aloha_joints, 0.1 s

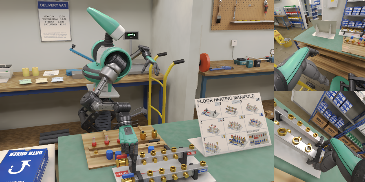R joints -41 22 86 95 36 -71 23, -29 -765 94, 2 0 -100, 0 -100 0, 35, tips 15 13 124, 14 82 125, 6 45 63, -10 43 56, -22 41 51. L joints 45 45 -33 129 89 -76 26, 336 24 263, -39 -38 -84, -66 75 -3, 96, tips 15 12 123, 21 -106 124, 4 -106 125, -13 -107 122, -28 -104 102. Torso joints 296. Base. Camera -313 -1709 724, 29 90 -31, 95 -30 1
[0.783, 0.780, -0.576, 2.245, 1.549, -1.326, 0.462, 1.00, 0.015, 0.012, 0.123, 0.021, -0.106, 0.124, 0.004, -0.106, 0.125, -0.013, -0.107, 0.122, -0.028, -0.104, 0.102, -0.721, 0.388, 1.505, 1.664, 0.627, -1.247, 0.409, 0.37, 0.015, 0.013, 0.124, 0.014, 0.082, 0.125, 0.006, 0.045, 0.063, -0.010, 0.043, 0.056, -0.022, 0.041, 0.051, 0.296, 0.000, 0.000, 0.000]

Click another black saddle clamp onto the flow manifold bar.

[0.785, 0.780, -0.575, 2.246, 1.549, -1.327, 0.464, 1.00, 0.015, 0.012, 0.123, 0.021, -0.106, 0.124, 0.004, -0.106, 0.125, -0.013, -0.107, 0.122, -0.028, -0.104, 0.102, -0.726, 0.388, 1.512, 1.670, 0.635, -1.265, 0.408, 0.21, 0.018, 0.046, 0.116, 0.019, 0.048, 0.117, 0.006, 0.045, 0.062, -0.010, 0.043, 0.056, -0.021, 0.041, 0.050, 0.296, 0.000, 0.000, 0.000]
